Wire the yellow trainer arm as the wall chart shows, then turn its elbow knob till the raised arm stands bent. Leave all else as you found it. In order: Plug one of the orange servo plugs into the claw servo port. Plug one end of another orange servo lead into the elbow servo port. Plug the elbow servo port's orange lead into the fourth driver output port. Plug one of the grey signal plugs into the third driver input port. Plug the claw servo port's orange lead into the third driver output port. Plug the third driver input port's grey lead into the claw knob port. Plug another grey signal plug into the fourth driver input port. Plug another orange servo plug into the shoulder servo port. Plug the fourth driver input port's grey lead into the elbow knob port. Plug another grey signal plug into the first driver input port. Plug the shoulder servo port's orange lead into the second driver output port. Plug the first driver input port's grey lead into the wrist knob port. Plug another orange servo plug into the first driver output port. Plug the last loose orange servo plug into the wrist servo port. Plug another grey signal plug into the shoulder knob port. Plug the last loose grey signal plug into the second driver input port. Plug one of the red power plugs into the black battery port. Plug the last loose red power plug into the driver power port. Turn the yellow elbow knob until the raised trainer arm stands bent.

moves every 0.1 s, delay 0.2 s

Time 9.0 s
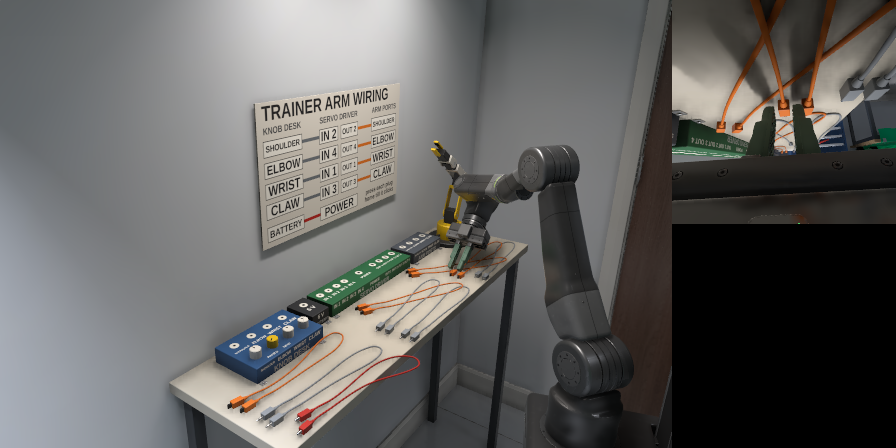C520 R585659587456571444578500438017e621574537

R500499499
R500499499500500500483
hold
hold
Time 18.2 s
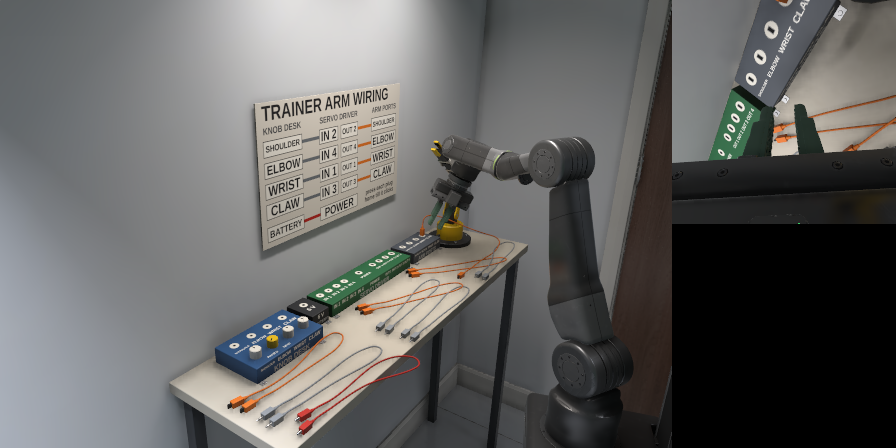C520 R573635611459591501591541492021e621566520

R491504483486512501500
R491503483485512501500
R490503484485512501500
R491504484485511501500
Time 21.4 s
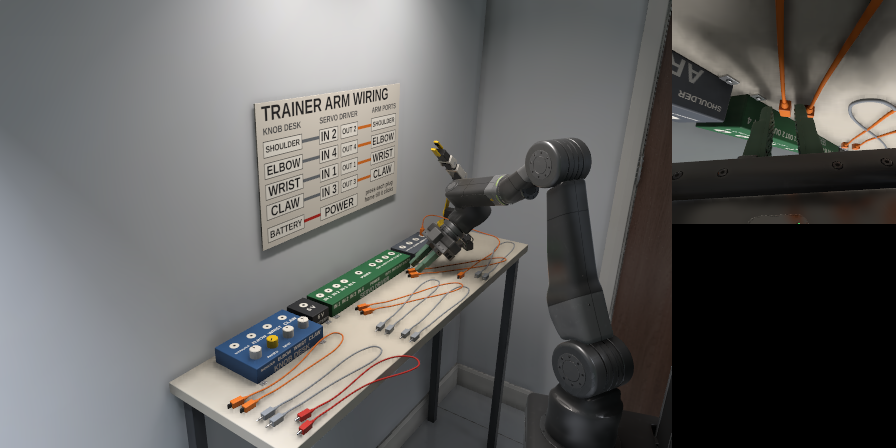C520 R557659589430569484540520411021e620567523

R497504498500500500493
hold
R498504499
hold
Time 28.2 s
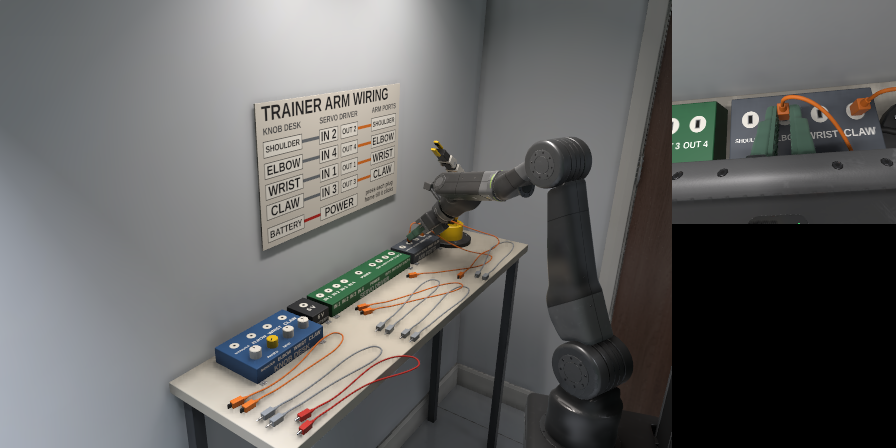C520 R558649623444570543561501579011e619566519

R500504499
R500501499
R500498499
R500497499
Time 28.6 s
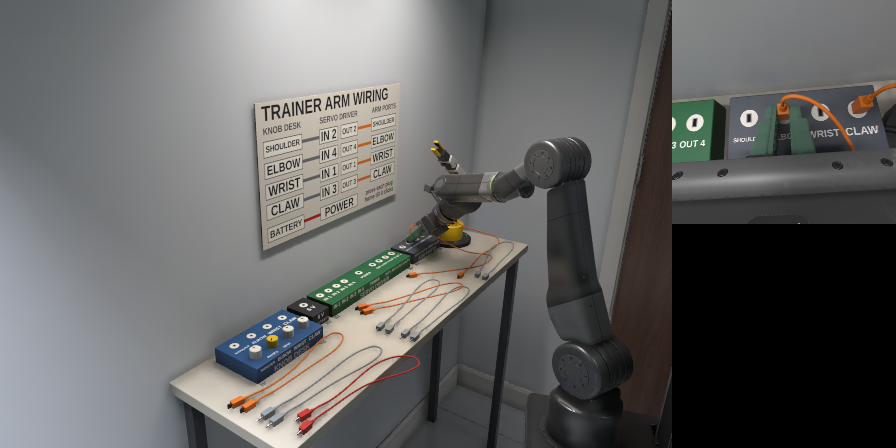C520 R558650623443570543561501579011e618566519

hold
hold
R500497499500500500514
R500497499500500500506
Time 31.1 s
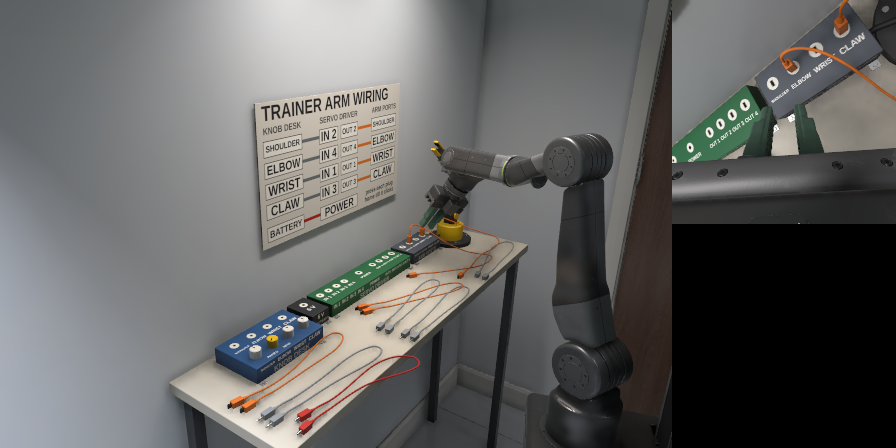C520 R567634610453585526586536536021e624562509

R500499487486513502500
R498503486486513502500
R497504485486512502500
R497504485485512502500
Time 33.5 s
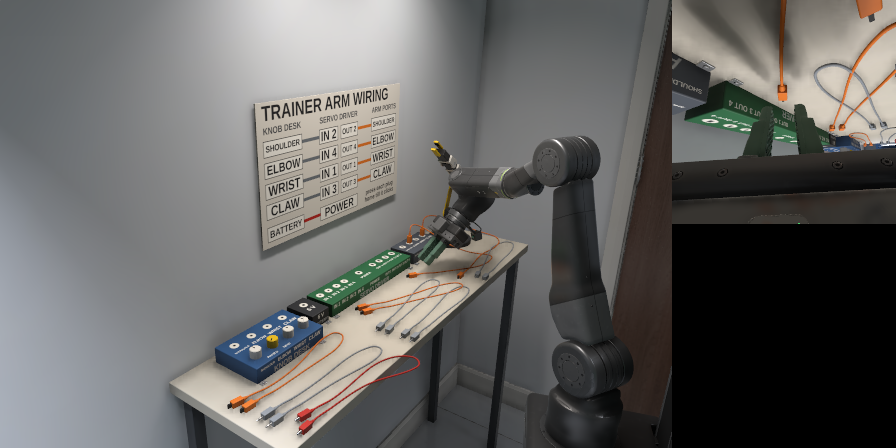C520 R562652584435572475538503408021e623565518

R500500499499501500500
hold
hold
R497504498
R492509497500499500500
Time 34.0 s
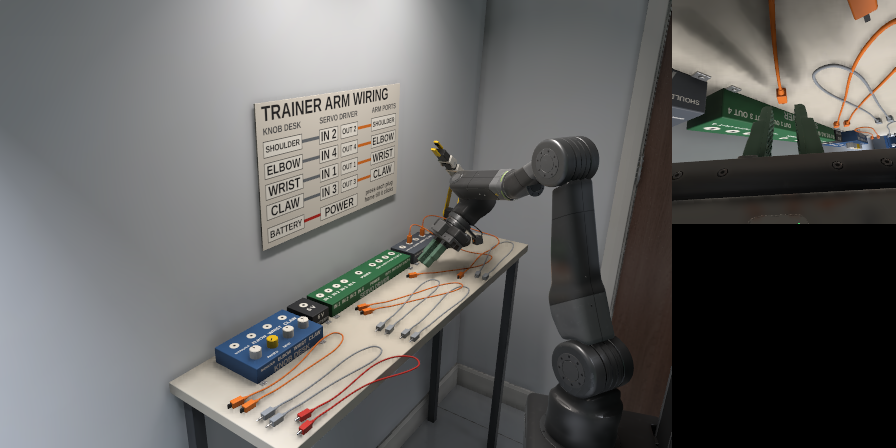C520 R562653584434571475535500406021e622565519

R487513496
R486514495501499500500
R489512495
R493507496
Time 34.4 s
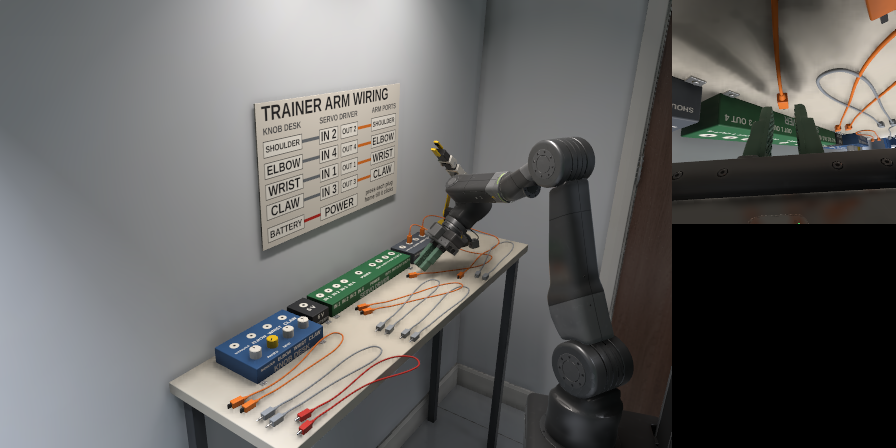C520 R560655584434571475536500407021e621566521

R497503498500500500500
hold
R500499499
R500499499500500500479
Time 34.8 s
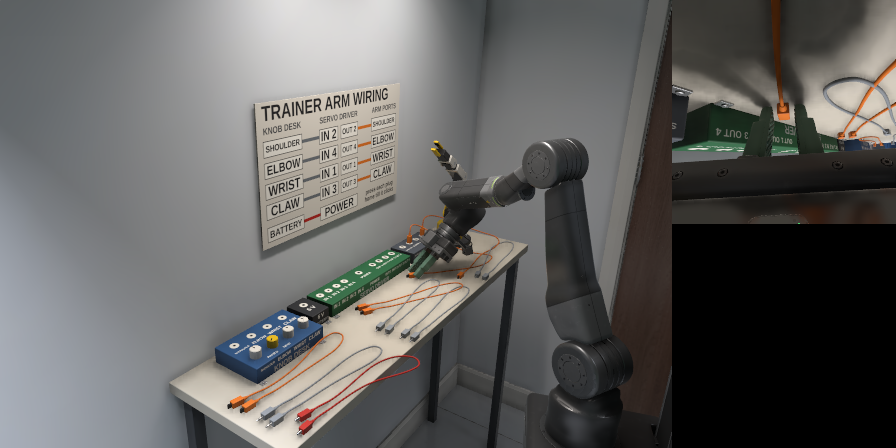C520 R555660582434571474536500407021e619567522

hold
hold
hold
hold
hold
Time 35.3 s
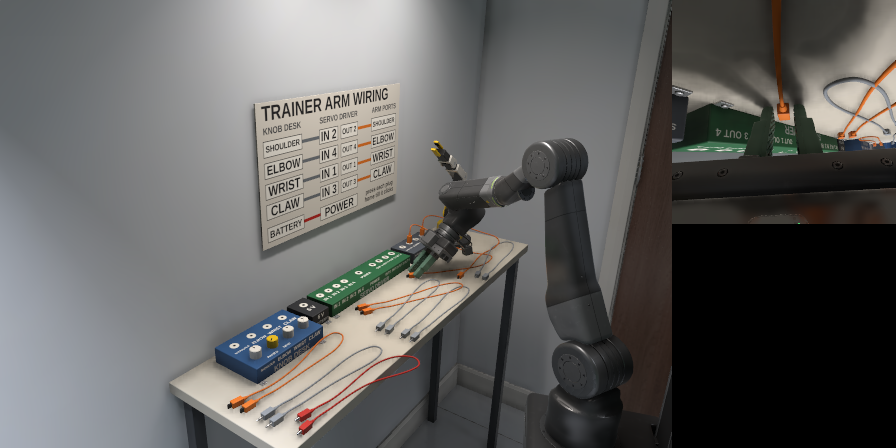C520 R555660582434571474536500407011e619567522

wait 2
R500493499501499500500
R500487499502498500500
R500485499506495499500
R501485499509492499500
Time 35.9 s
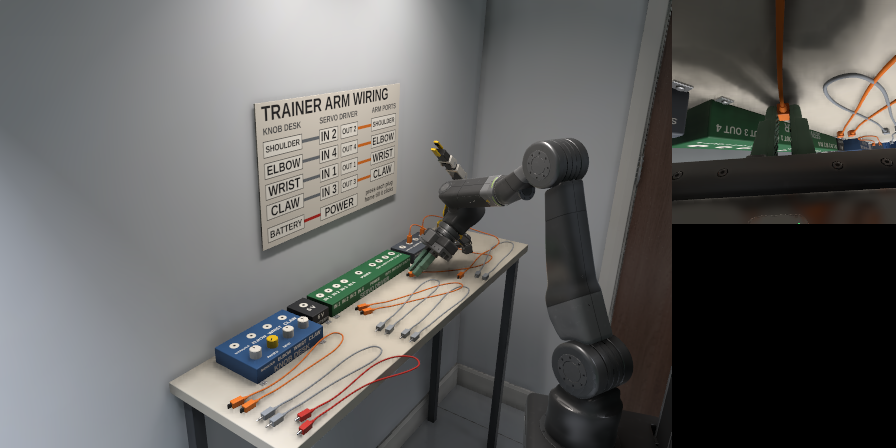C520 R555658582435571474537501407011e619567522

R501487499512490498500
R501490500514489498500
R500491500514488498500
R500491499514488498500
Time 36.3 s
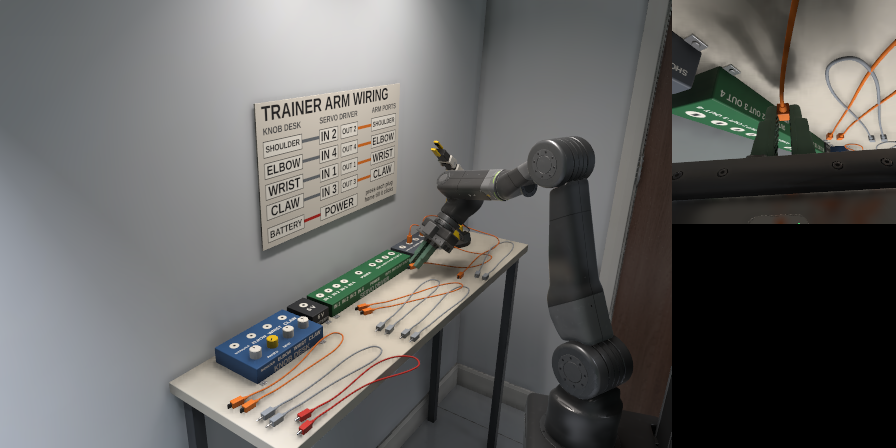C520 R555653582438575477547511412011e620565517

R500490499514488498500
R501490500514488498500
R501491500514488498500
R501491500514488498500
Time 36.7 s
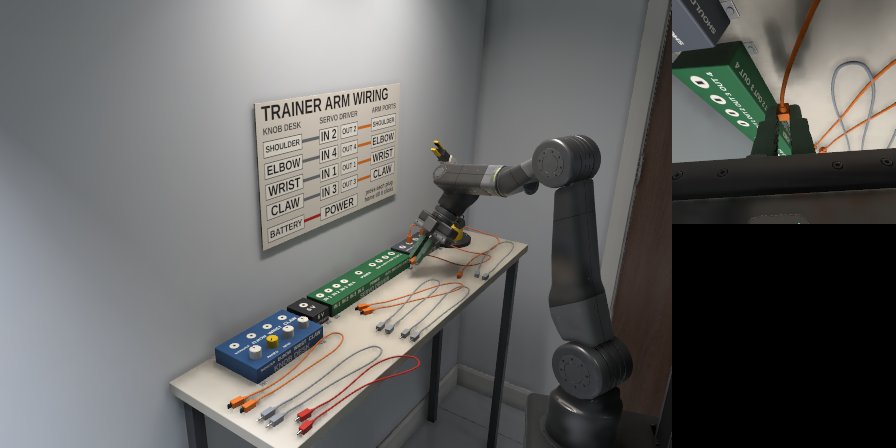C520 R555649582445582484564528429011e620564513

R501491499514488498500
R500491499514488498500
R501491500514488498500
R501491500514488498500
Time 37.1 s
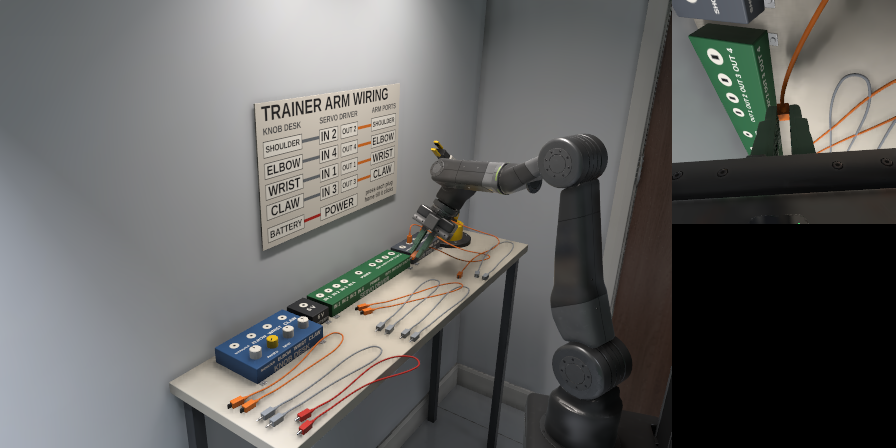C520 R556645583450586492576539449011e622563508

R501491500514488498500
R500490500514488498500
R500491500514488497500
R501491500514488498500
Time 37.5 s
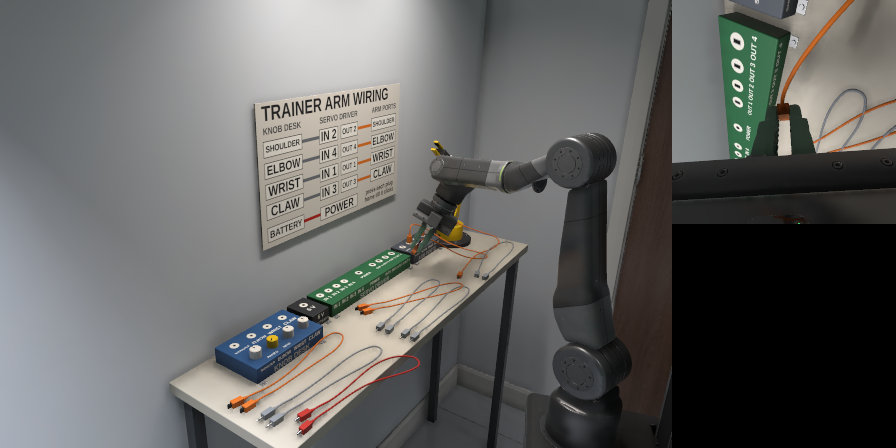C520 R556641583453588501585545473011e624561503

R501490499514488498500
R501491500514488498500
R501492501514488498500
R502494502514488498500
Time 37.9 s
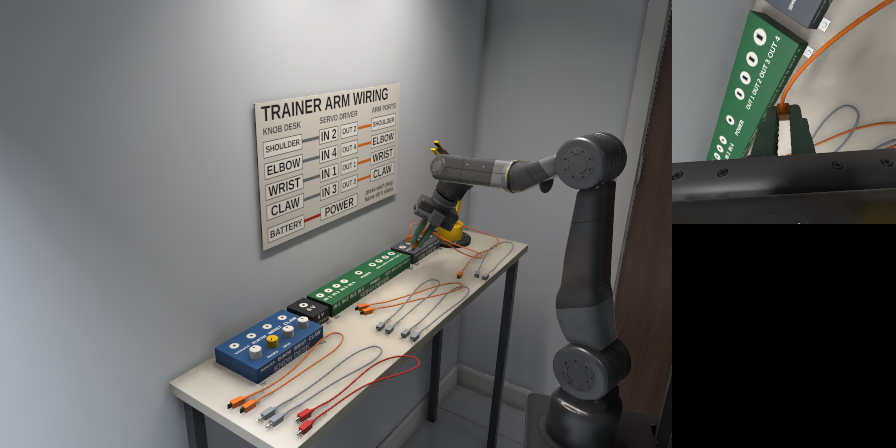C520 R556638583455589512589545499011e626560499

R503497504514488498500
R504499506514488498500
R502501507514488498500
R500501507514488498500
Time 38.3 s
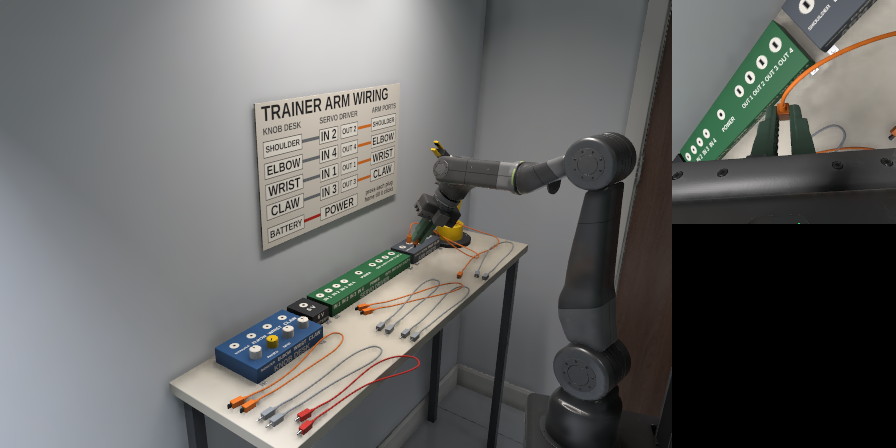C520 R557636585455586522588540525011e629560495

R498502507514488498500
R497502507514489498500
R496503507514489498500
R496502507514488498500
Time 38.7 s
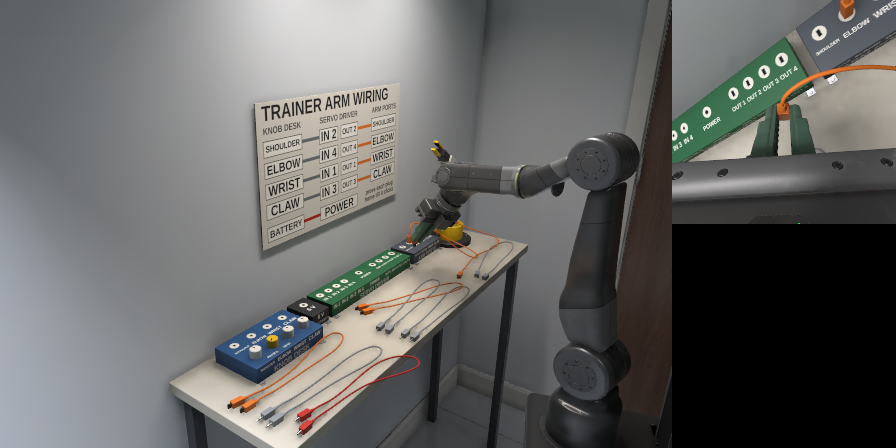C520 R557637588452582531582529548011e629559494

R497503507514488498500
R497503507514488498500
R497503507513488498500
R495504508512489498500
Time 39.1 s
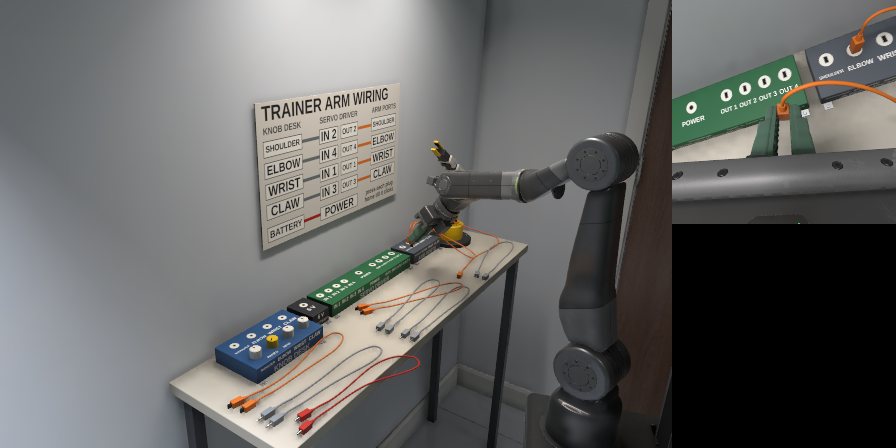C520 R555638592448576539573515567011e629559494

R489509511510492499500
R484514514506495500500
R480515516503497500500
R479513516
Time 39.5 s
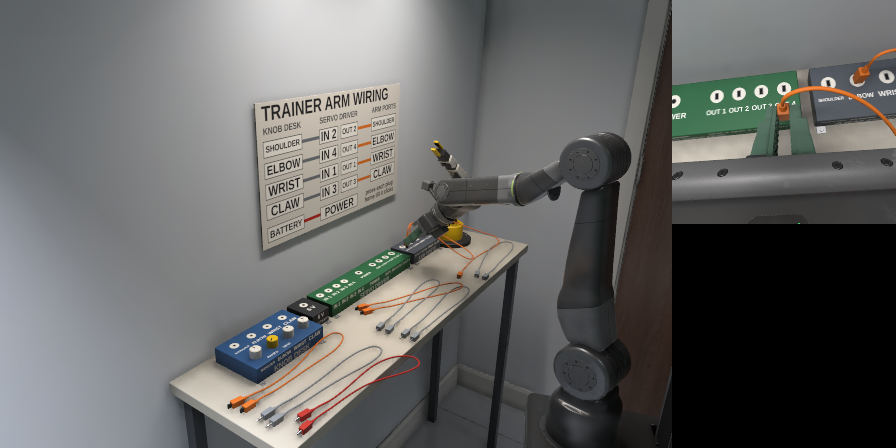C520 R551641596444571543562501578011e627560497

R483509512
R489504507
R495500503
hold
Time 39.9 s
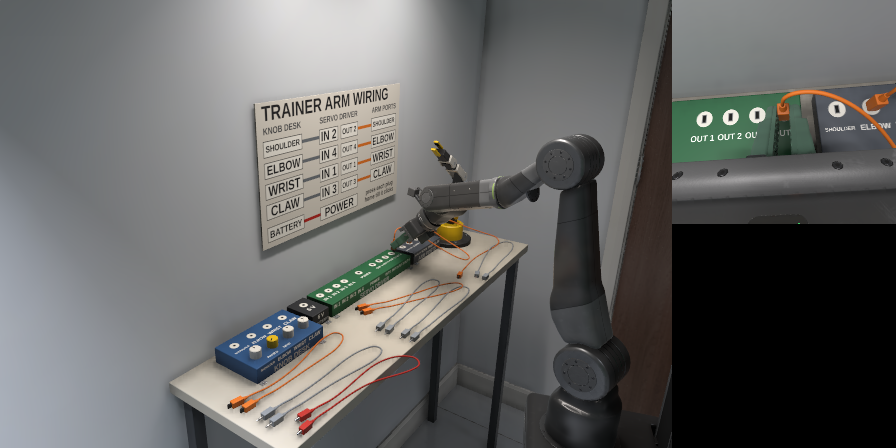C520 R543647602444570543561500579011e619562505

hold
hold
R500501499
R500503499499500499500
R500504499
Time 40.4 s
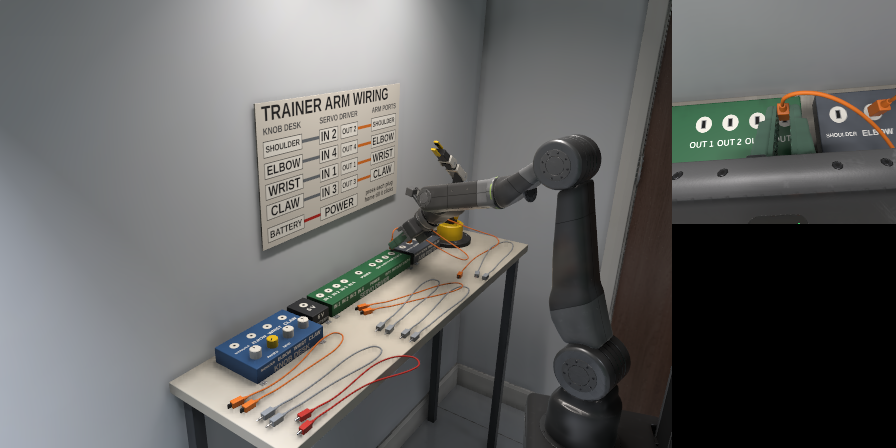C520 R543647603443570543561500579011e618563506

R500504499
R501505499
R501507499
R501509499
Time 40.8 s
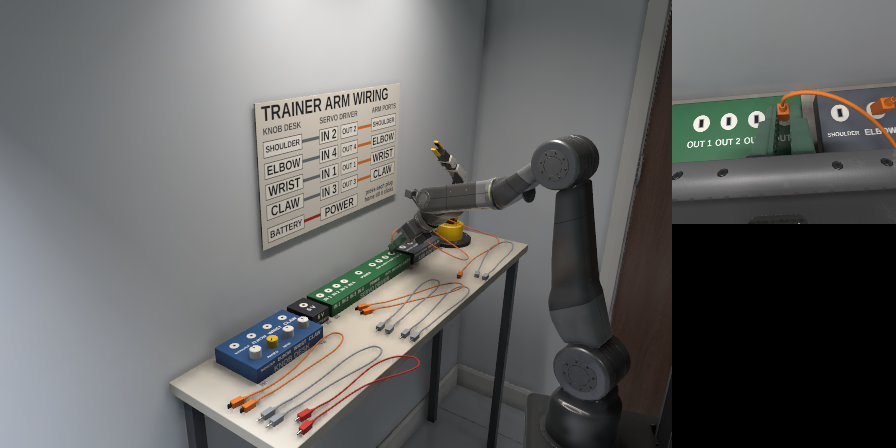C520 R543648603444571543561500579011e617563507

R501510499
R501508499
hold
R501502499
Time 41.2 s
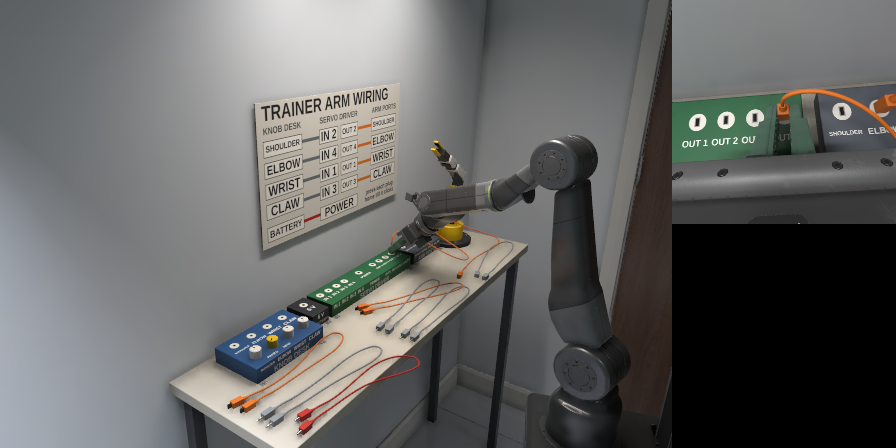C520 R543650603443570543561500579011e617563508

R501499499
R501498499
hold
hold
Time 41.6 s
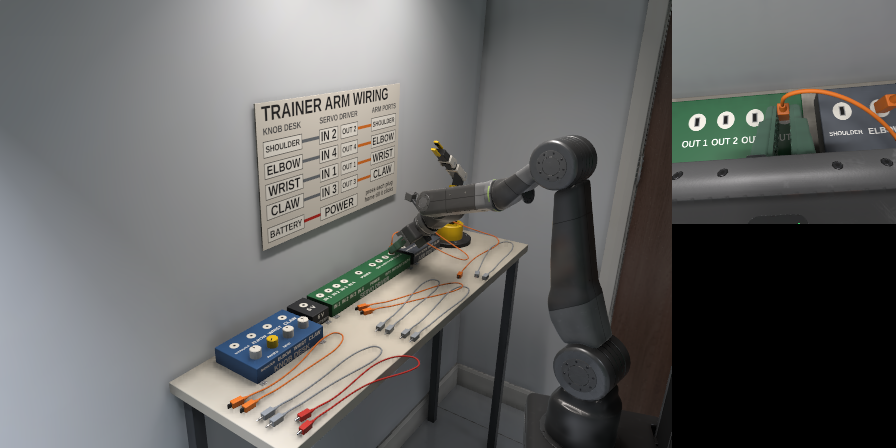C520 R542650603444571543561500579011e617563508

R501498499500500500515
R501498499500500500506
hold
hold
hold
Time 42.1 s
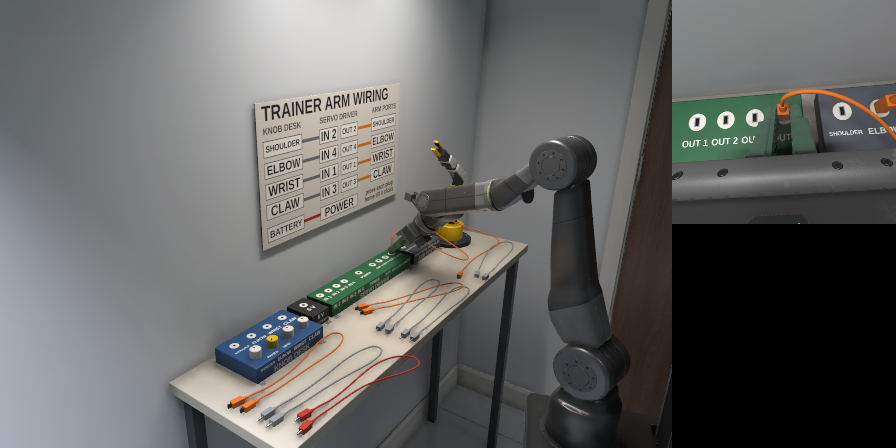C520 R543650603444571542561500579023e617563508

hold
hold
hold
R504495496
R508490493499501500500
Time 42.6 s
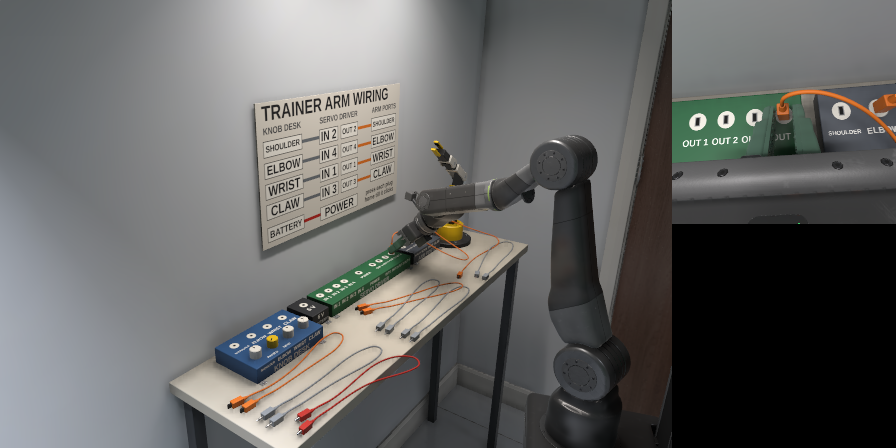C520 R543650603444571542561500579017e617563508

R514483491497502499500
R517480491494504499500
R519480492491507498500
R519481494487509496500
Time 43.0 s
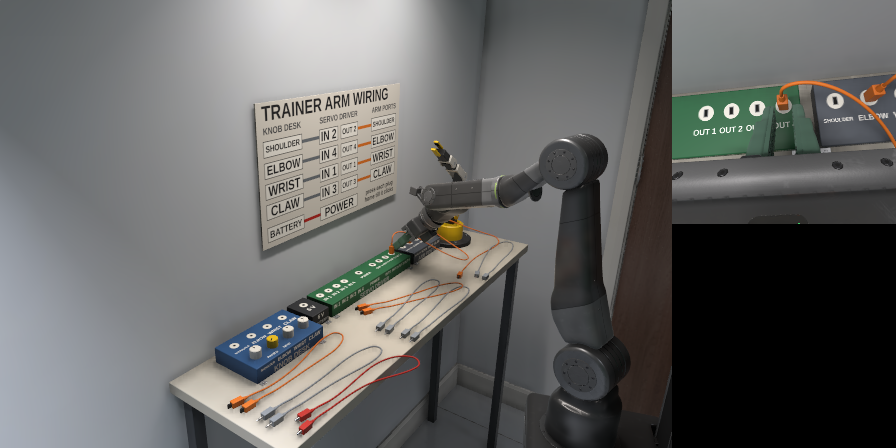C520 R547645600446573541563503578017e620562504

R519482495485509496500
R518483496485509496500
R519486496485510495500
R520489495485510495500
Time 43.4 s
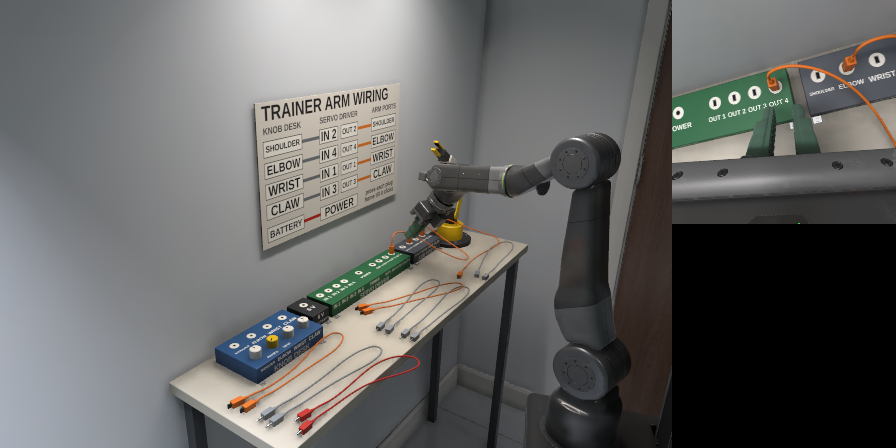C520 R555637598454583533572514568017e624561501

R521494494485510496500
R522499493485510496500
R522503492485510496500
R523504492485509496500
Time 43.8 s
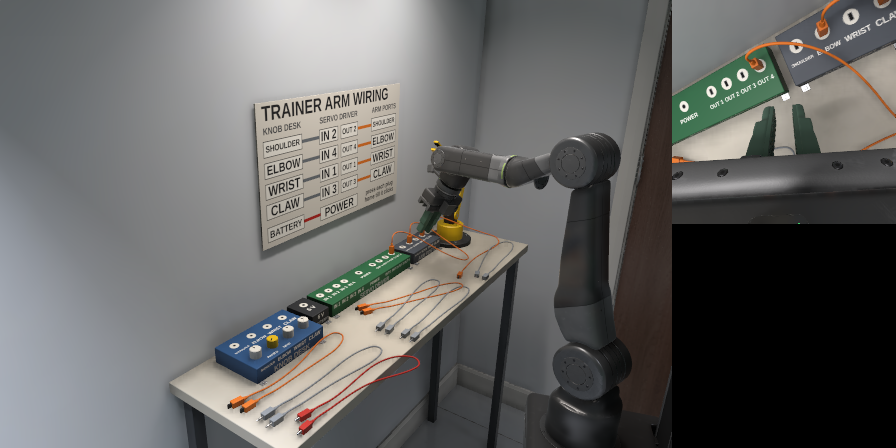C520 R563633596463590521582521554017e625561502

R524505492485509496500
R524506492485510496500
R523505492485510495500
R523505492485509495500
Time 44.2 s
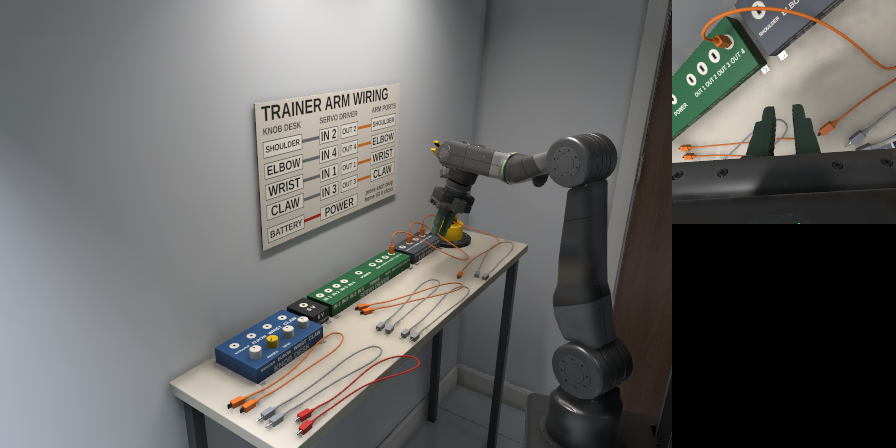C520 R574635593471596503590527533017e624562505

R523505492485509496500
R523505492485510496500
R523505492485510496500
R524505492485510496500
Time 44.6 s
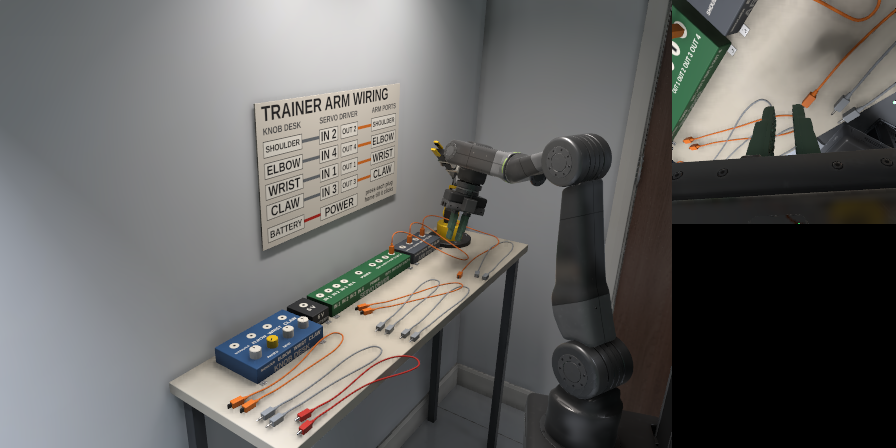C520 R583637590476596487595526516017e624563510

R524505492485510496500
R522505492485509495500
R519509493485509495500
R515512495485510496500
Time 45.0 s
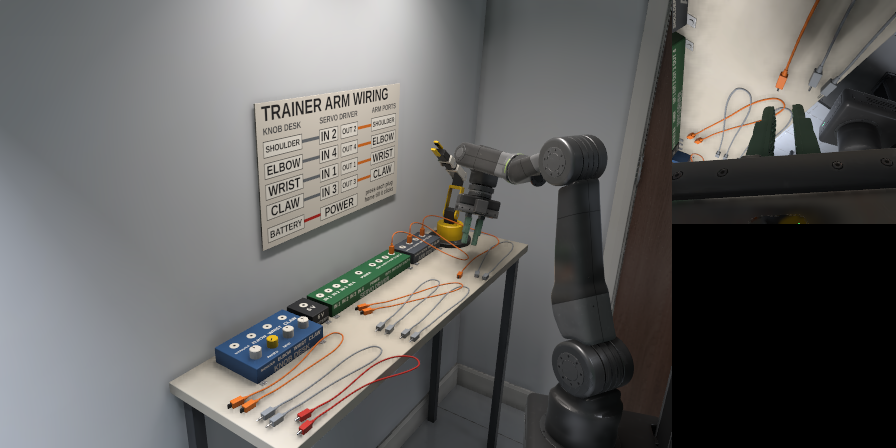C520 R595640586478592466598521493017e625564516

R510517498485510496500
R506520501486509496500
R504521502486509496500
R503520502487508496500
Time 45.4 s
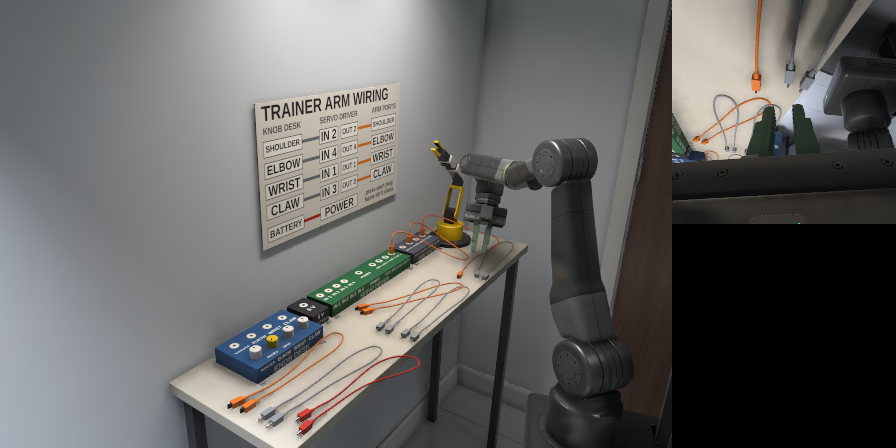C520 R600645585478585452596512477017e625567525

R502515501491506497500
R501509501494504498500
R501504499
hold
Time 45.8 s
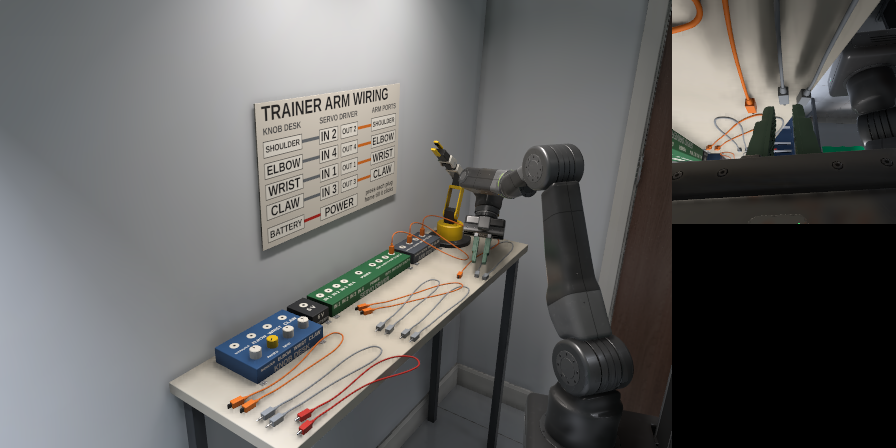C520 R602654587476575439593501464017e623573536

R500499499
hold
hold
hold
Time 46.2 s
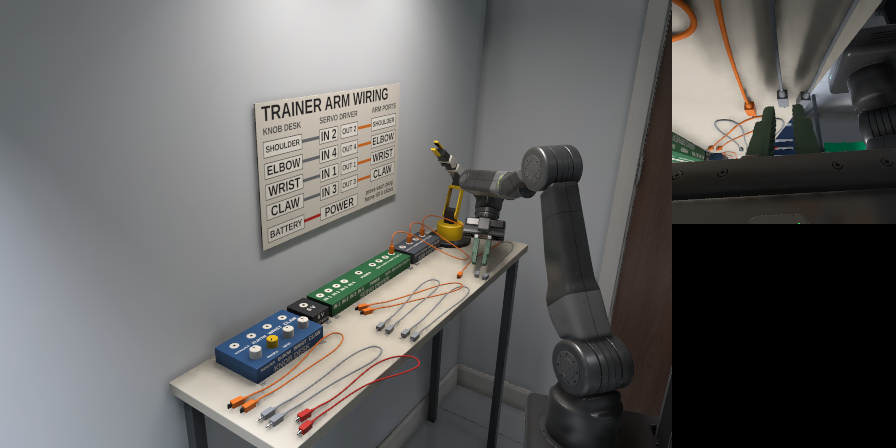C520 R602655587475574438593500463017e623573537

R500501499499503501500
R501502499498506501500
R501503499497508501500
R500505497497509502500
R498508494498507501500
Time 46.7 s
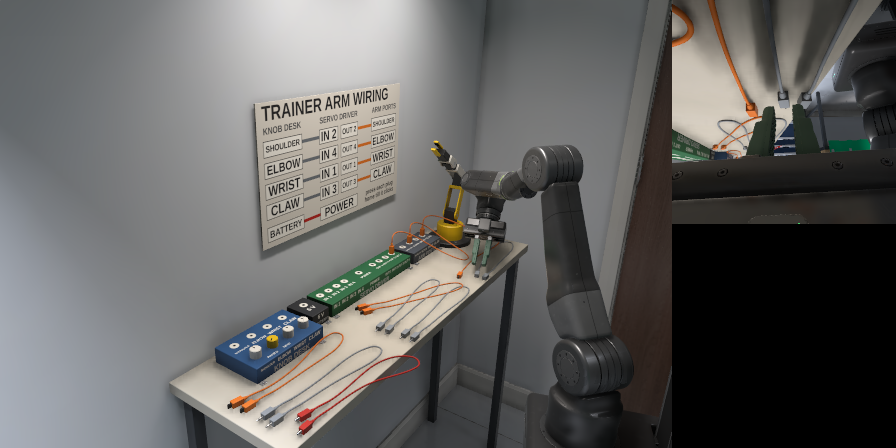C520 R602655587472573438591500459017e624574538

R496509492
R496507492500501500500
R497505494
R498503496
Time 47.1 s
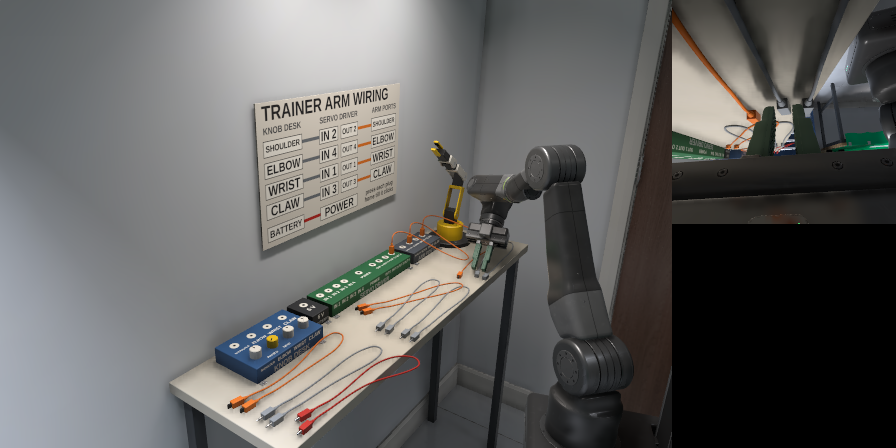C520 R601658585465571439587500450017e625573538

hold
R500499499
R500499499500500500483
hold
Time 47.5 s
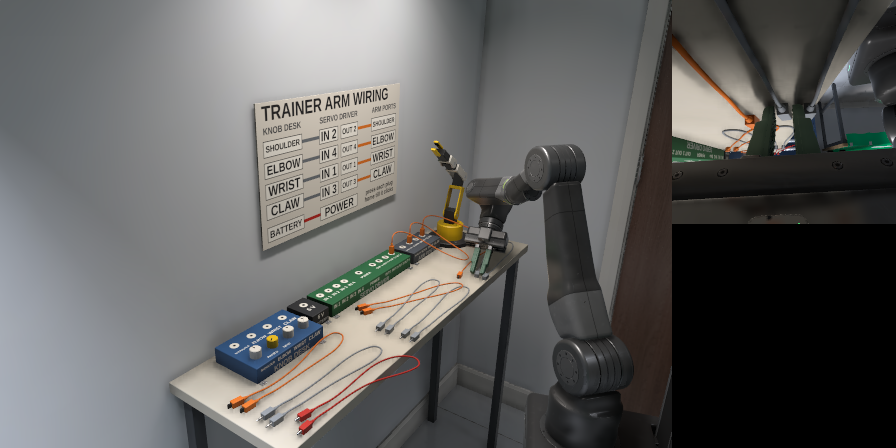C520 R600660583465571439587500450017e625573537

hold
hold
hold
hold
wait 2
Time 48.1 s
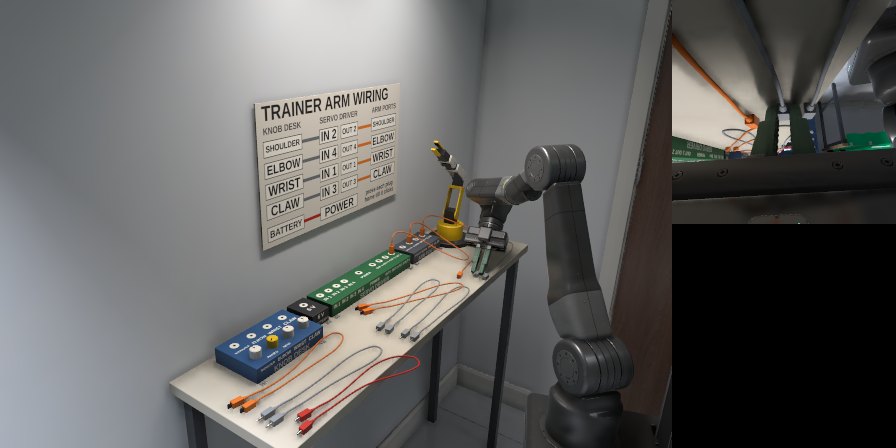C520 R600660583465571439587500450011e625573537

R499493500501499500500
R497485501503498501500
R492476504507496502500
R488471507510494502500
R484470509513492502500
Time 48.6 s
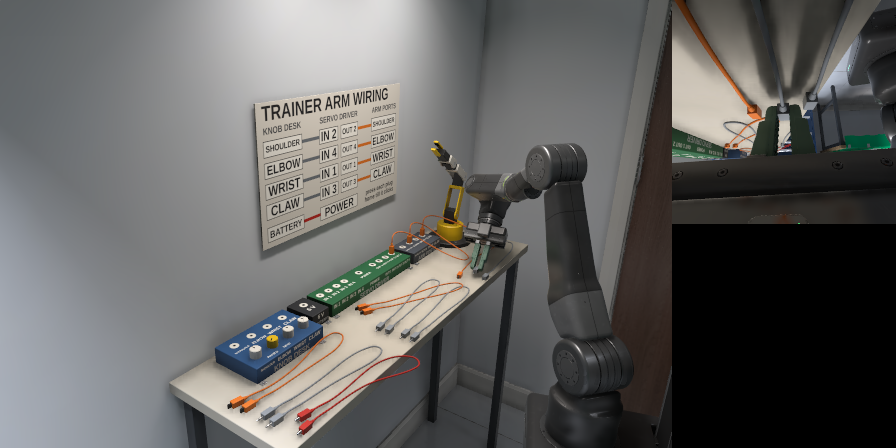C520 R599656584465572440588502452011e625572536

R481471509515490503500
R477474506515489503500
R474477503515490503500
R470481498515490504500
